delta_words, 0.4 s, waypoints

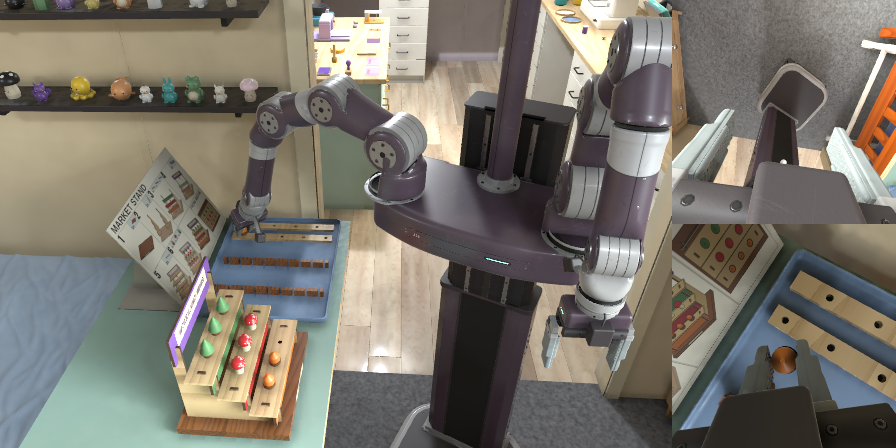R -311 984 1351, -33 83 46, 81 0 59, 25. L 377 741 627, 1 100 0, -100 1 9, 94. Base. Camera 1054, -2 59 81, 100 4 0

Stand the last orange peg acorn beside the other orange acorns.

R right 77 up 15 near 125 ccw 16 close 25 L right 0 tipaway 0 B500500500
